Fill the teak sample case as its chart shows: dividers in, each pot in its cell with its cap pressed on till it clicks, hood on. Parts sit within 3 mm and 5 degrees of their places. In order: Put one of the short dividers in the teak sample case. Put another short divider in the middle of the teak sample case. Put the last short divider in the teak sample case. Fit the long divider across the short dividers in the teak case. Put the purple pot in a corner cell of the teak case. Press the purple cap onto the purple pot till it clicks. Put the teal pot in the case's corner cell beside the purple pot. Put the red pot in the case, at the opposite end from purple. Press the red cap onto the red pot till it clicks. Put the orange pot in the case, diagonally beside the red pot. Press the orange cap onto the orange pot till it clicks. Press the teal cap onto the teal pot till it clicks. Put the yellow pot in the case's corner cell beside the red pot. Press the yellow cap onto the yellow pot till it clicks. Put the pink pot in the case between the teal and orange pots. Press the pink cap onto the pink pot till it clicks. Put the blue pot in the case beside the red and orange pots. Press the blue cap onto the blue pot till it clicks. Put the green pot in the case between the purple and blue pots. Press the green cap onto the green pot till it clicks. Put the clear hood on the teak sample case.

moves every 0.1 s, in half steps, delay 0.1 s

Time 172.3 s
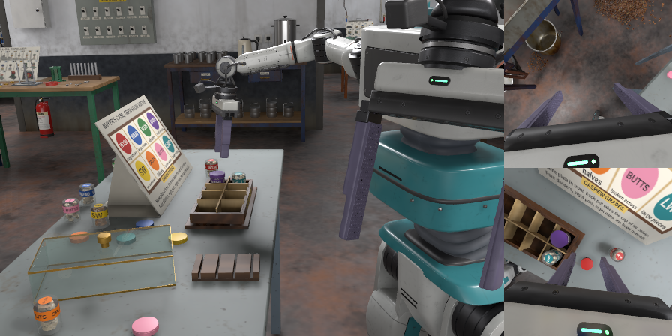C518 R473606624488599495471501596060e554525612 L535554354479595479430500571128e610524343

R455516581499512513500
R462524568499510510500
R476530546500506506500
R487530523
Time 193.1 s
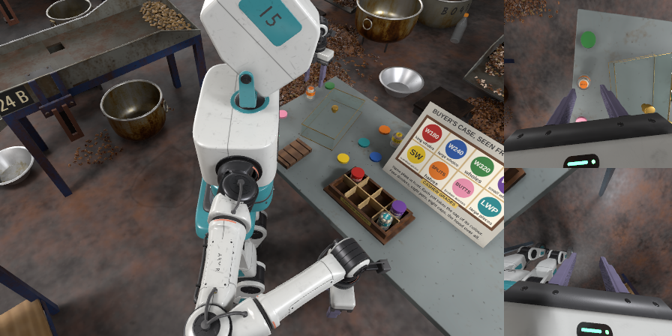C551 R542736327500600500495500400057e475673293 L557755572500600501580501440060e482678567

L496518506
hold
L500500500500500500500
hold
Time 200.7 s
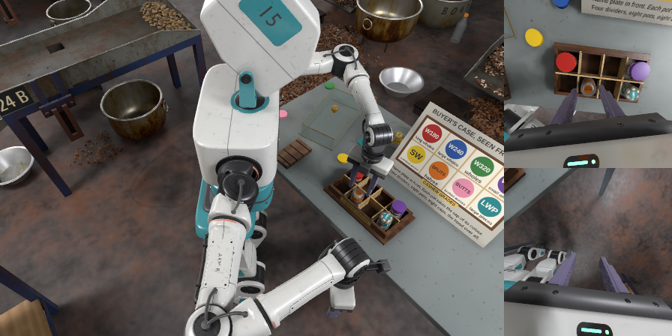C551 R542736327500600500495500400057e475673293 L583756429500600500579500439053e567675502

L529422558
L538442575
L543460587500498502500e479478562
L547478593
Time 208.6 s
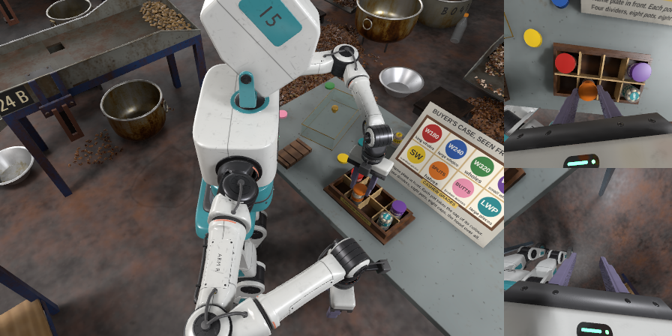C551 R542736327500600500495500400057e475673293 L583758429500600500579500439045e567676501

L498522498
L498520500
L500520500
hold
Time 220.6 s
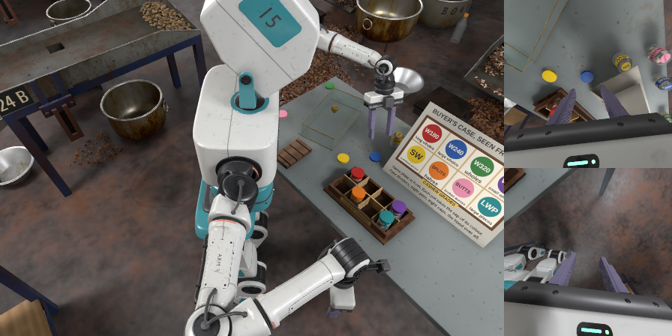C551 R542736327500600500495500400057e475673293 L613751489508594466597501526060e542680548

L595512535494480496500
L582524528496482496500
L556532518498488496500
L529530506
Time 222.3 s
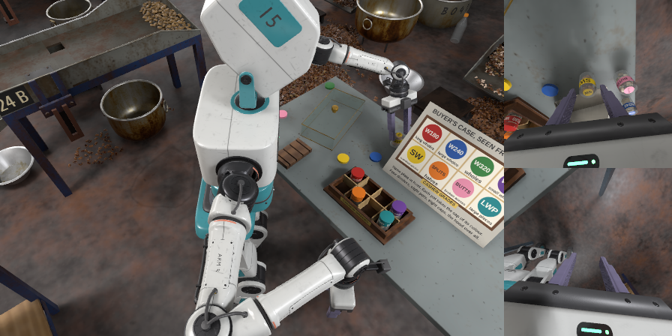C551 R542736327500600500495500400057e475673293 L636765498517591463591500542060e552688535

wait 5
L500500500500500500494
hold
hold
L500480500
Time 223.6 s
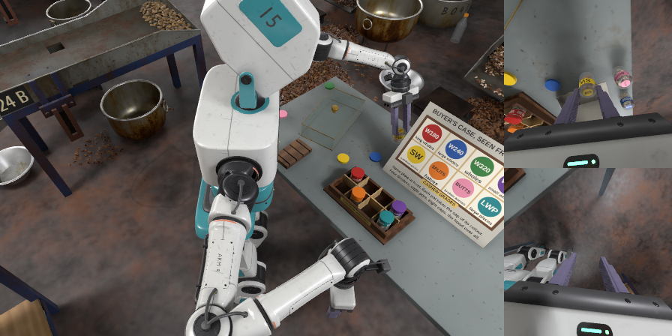C551 R542736327500600500495500400057e475673293 L636757498518591463591500542041e551685537

L440428473498512502500
L419454464500516502500
L408478457500518502500
L404492451498520502500e461490535
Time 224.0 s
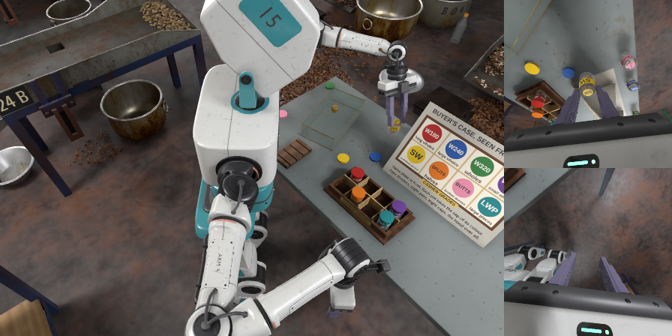C551 R542736327500600500495500400057e475673293 L624742492515591462594499534041e544678546

L405498445498522502500
L409500439498522502500
L414502432498520502500
L422502424500520502500
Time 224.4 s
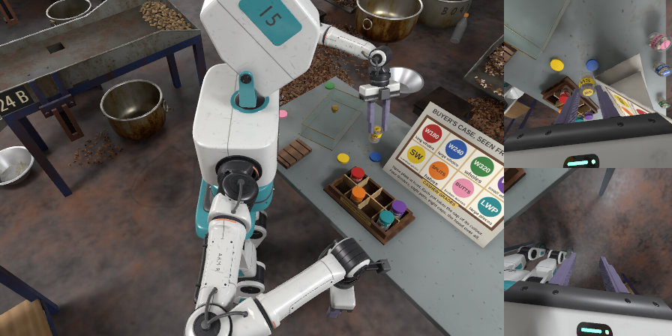C551 R542736327500600500495500400057e475673293 L603740481509591460598500520041e537677552

L426502420500522502500
L433500415498522500500
L441500412498520500500
L445504408500520502500e545496460
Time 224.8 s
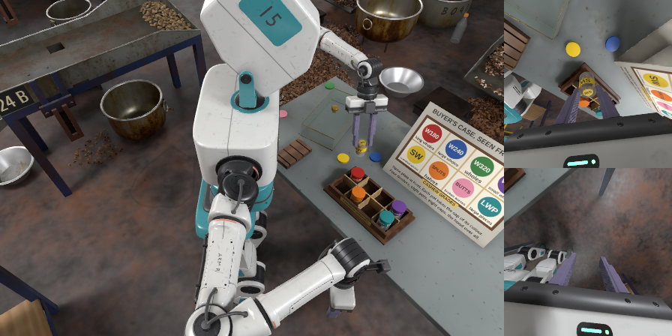C551 R542736327500600500495500400057e475673293 L589741466503591459600500506041e539677550

L451510408500518502500e547496456
L458522419498516500500
L465536437498514500500
L479540462
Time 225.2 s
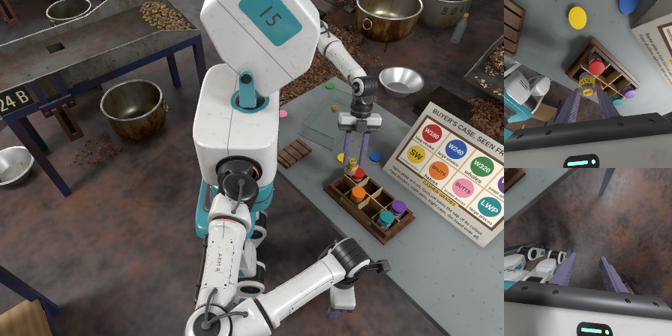C551 R542736327500600500495500400057e475672293 L576743445496591459600500491041e549677541

L493534485500502500500
L498520496
hold
hold
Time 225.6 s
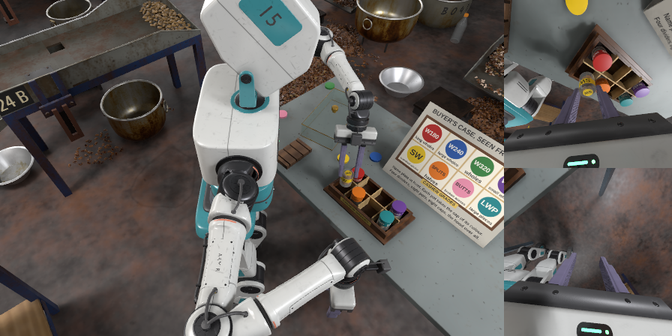C551 R542736327500600500495500400057e475672293 L573750439494591459599501487041e552681537

hold
L500516502
L500534502
L500544502
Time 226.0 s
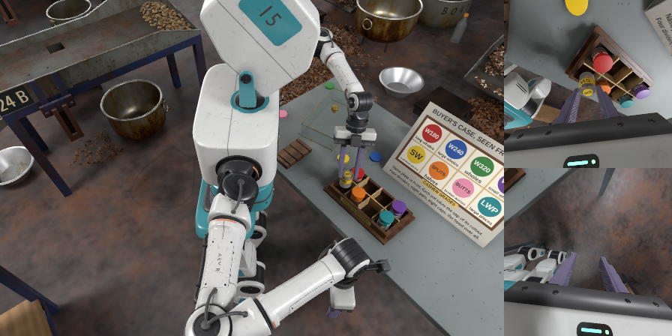C551 R542736327500600500495500400057e475672293 L573753440494591459599501487041e551682537

L500546502
L500538500
L502524500500500500515
L500510500500500500512
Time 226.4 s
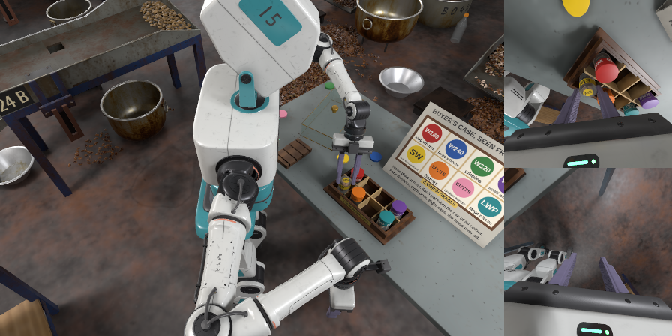C551 R542736327500600500495500400057e475672293 L573762440494591459599501487041e551686536

hold
hold
hold
hold
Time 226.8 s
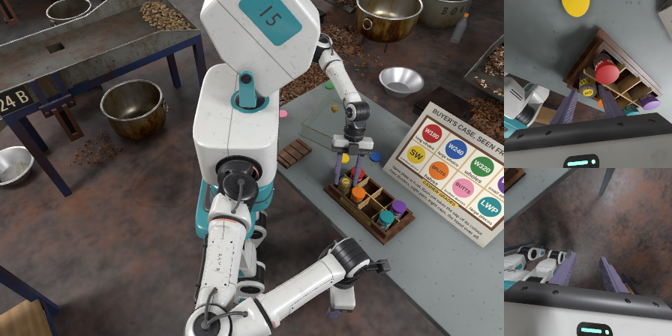C551 R542736327500600500495500400057e475672293 L573762440494591459599501487053e551687536

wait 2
L500480500
L502460504500500500511
L506444524506500498500e497460510
L508440548516500497500
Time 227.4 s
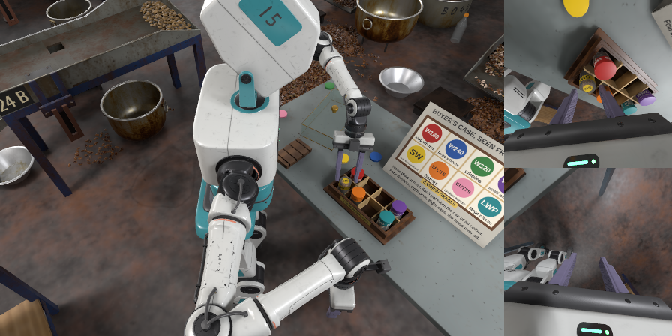C551 R542736327500600500495500400057e475672293 L573757441494591460599500487053e551685537

L512456577524498498500
L516478601530498498500
L517498613534498497500
L517514611534498497500
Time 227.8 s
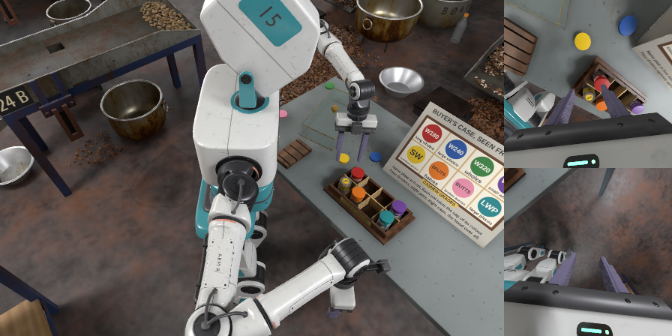C551 R542736327500600500495500400057e475673293 L576749459498597477599500488064e548676542

L515536595530498498500
L514556577524498498500
L508570554516500499500
L504572532510500497500e502518498
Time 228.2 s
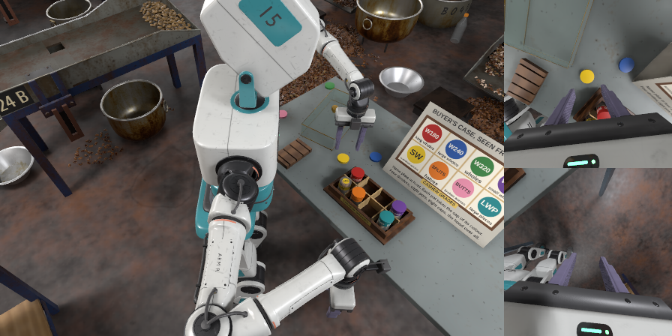C551 R542736327500600500495500400057e475673293 L580758478499600496599500490064e545676545

L501560514506500498500
L502542504
L500522500
hold
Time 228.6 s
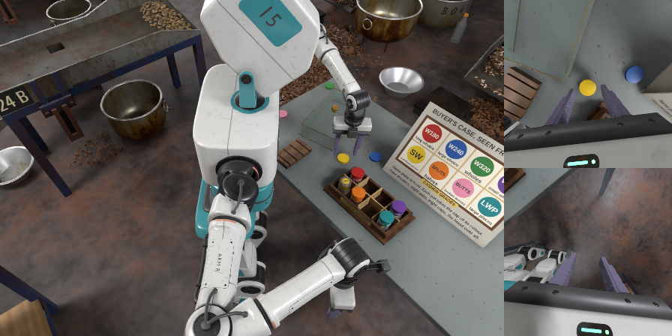C551 R542736327500600500495500400057e475673293 L580769481500600500599500490064e546680544

hold
L500500500
L500502500
L500516500
L500530498
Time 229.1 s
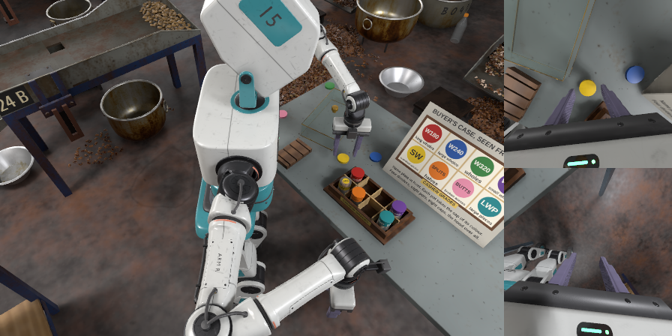C551 R542736327500600500495500400057e475673293 L580770481500600500599500490064e546680544

L500534498
L500530500
L500518500
L500504500500500500500
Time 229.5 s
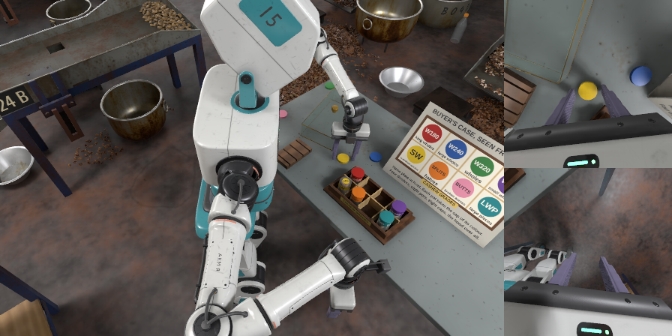C551 R542736327500600500495500400057e475673293 L580776480500600500599500490064e546683543

hold
L500500500500500500472
hold
hold
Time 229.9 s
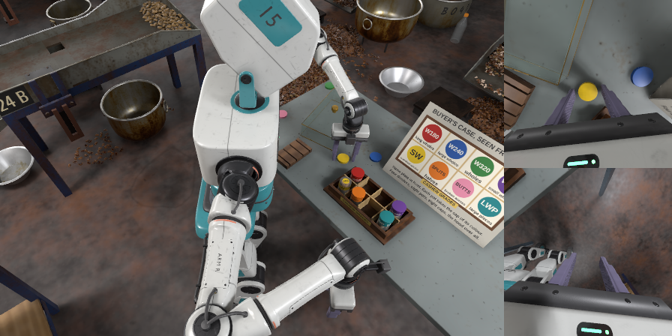C551 R542736327500600500495500400057e475673293 L580777481500600500599500490064e546684543

hold
hold
hold
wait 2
L500480500
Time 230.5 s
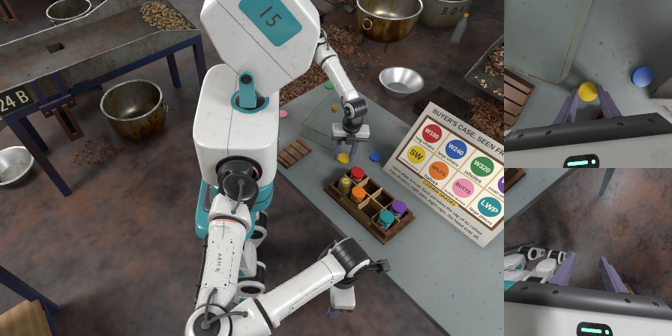C551 R542736327500600500495500400057e475673293 L580777481500600500599500490045e546684543

L500460496
L499438486
L496424474
L492424452
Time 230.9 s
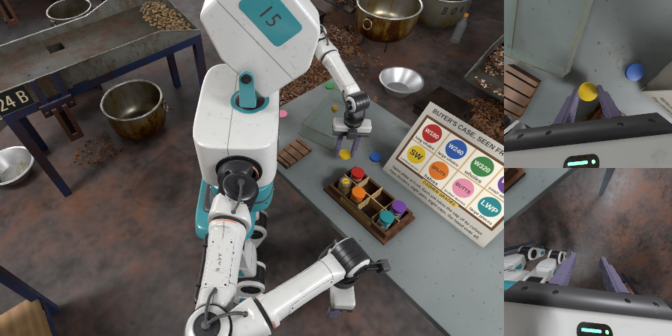C551 R542736327500600500495500400057e475673293 L580767478501600500599499490045e546681543

L489436431500502502500e539470459
L487454413e547474438
L487468407500502500500
L485480409500502500500
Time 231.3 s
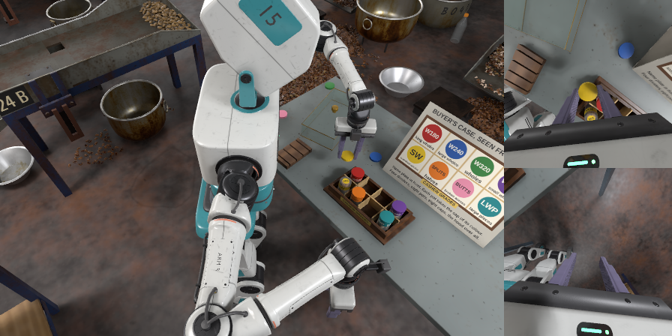C551 R542736327500600500495500400057e475672293 L577754462500600500599500489045e553674535

L486488419500502500500
L489500441498502500500
L495510464
L499510484
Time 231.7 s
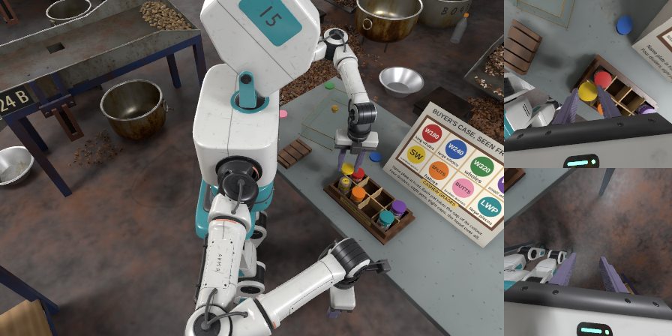C551 R542736327500600500495500400057e475673293 L574753447500600500599500487045e561674521

L500504494
hold
hold
L497510486
L496522474
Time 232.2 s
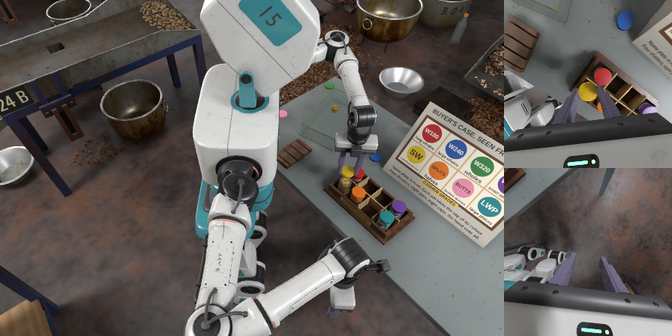C551 R542736327500600500495500400057e475673293 L574753446500600500599500487045e562675519

L496528476
L497528486
L500524494
L500522498
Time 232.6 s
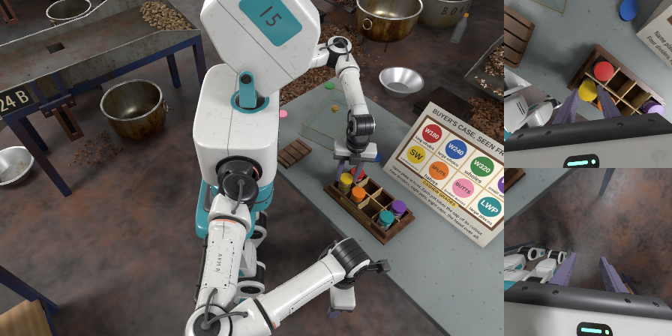C551 R542736327500600500495500400057e475673293 L573759441500600500599500487045e564678514

L500522500
L500520500
hold
hold
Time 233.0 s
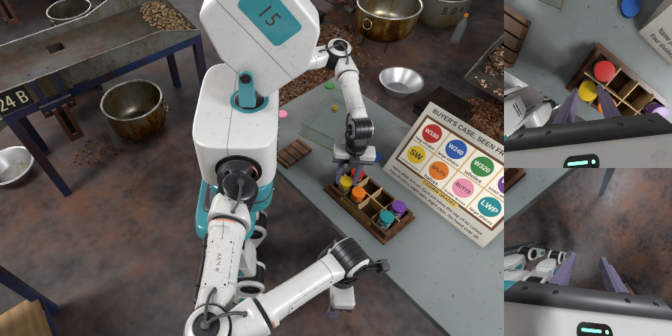C551 R541736327500600500495500400057e475672293 L574762441500600500599500487045e564679514

hold
hold
L500510502
L500502502500500500514
L500500500500500500512
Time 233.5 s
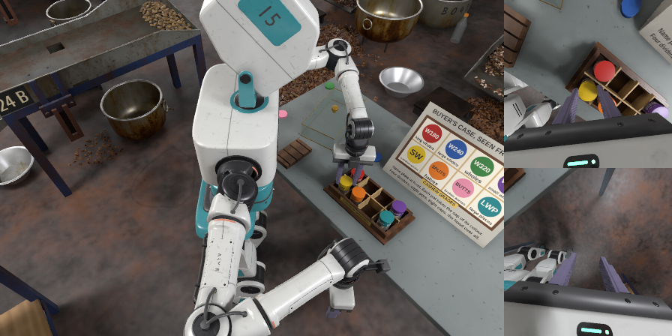C551 R541736327500600500495500400057e475673293 L574762441500600500599500487045e564679514

hold
hold
hold
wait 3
L500478502
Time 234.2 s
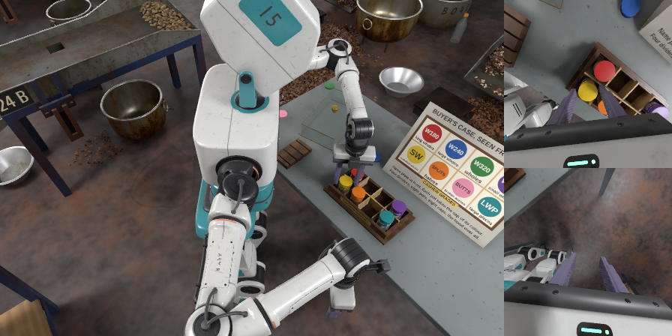C551 R542736327500600500495500400057e475673293 L574762441500600500599500487057e564679514

L502454506
L512436521496494500500
L523430540492486501503
L537442563490480501500e466474575
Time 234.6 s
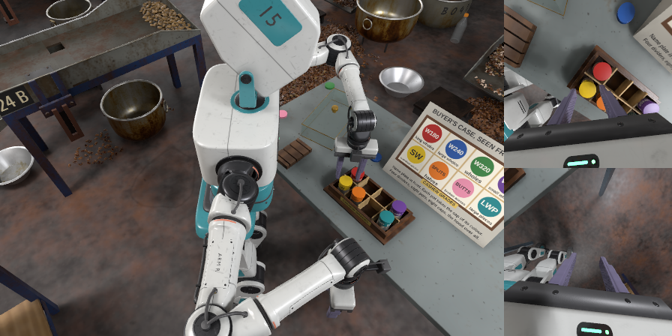C551 R542736327500600500495500400057e475673293 L575753443500600499599500489057e563675517

L546462581486474501500e454484584
L551480590484470501500
L553492594484470499500
L557498592484470497500
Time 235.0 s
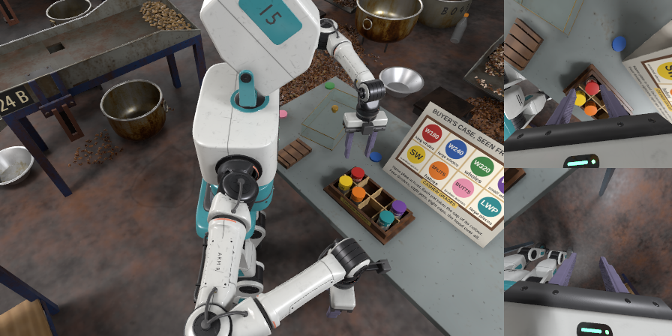C551 R542736327500600500495500400057e475672293 L584744459501599488600500508060e553672536

L559498592484470497500
L563500589486470495500
L567500589485470493500
L569500587485468493500
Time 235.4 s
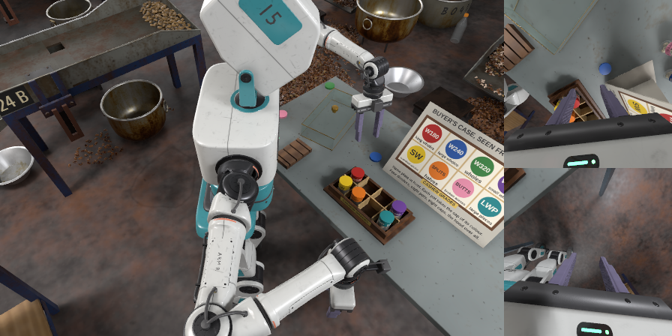C551 R542736327500600500495500400057e475672293 L597743479507597477595500530060e540675549

L573498585485468493500
L580498578485468491500
L586498574485468489500
L593498565487468489500
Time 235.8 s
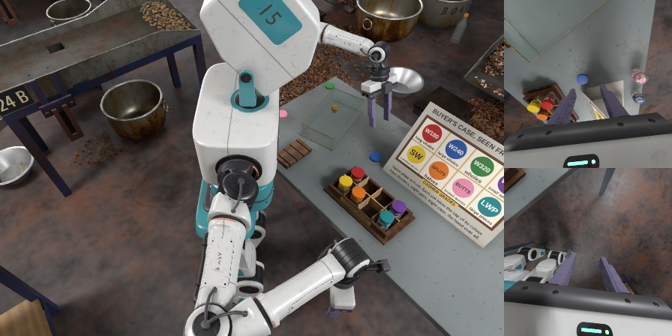C551 R542736327500600500495500400057e475672293 L613743498518593469585501552060e534677554

L600498552487468487500
L609498530489470487500e542506469
L613502509491472489500e555502454
L614510491493476489500e565514439
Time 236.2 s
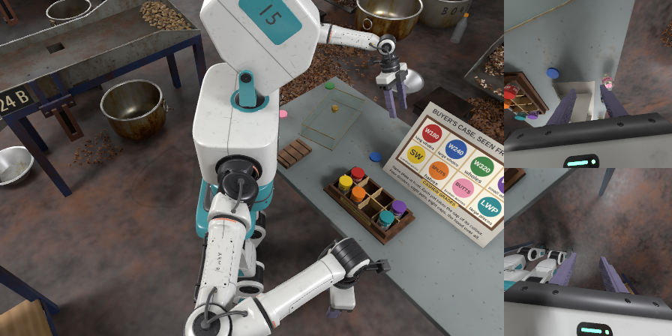C551 R542736327500600500495500400057e475672293 L635743509533588465571501570060e539679550

L605526482495480490500e563522429
L579548482497486492500
L553562488498490494500
L529560492500494496500
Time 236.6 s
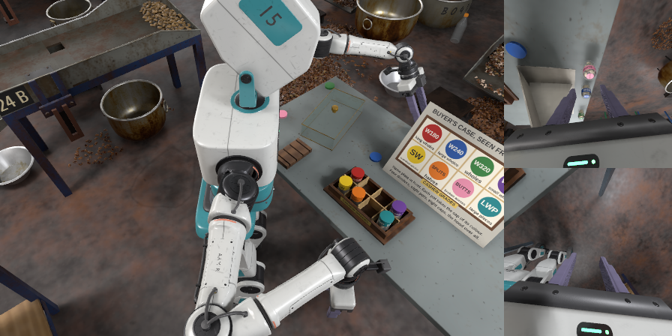C551 R542736327500600500495500400057e475672293 L655746507543584466561501579060e552684536

L512546495
L504524498
hold
L500502498
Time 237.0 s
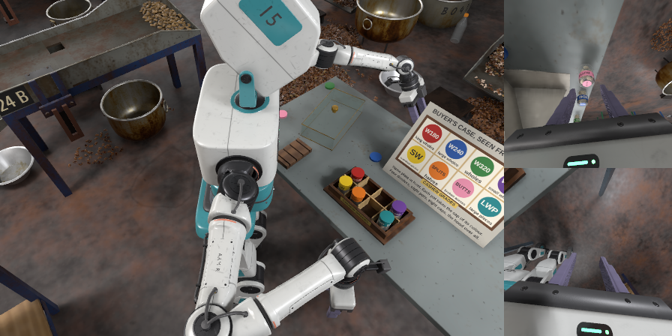C551 R542736327500600500495500400057e475672293 L660758506546583467558500581060e555689530

hold
hold
hold
L500514500
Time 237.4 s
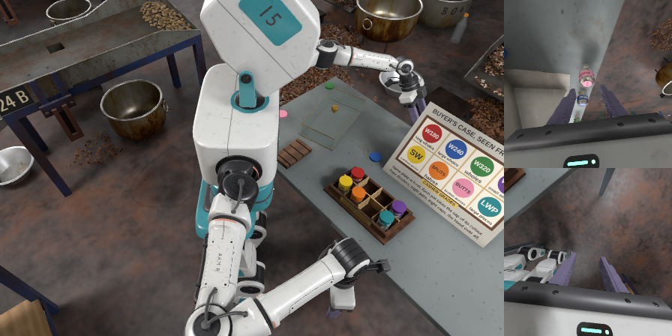C551 R542736327500600500495500400057e475672293 L660758506546583468558500581060e555689530

L500528500
L500532500
L500526500
L500516500
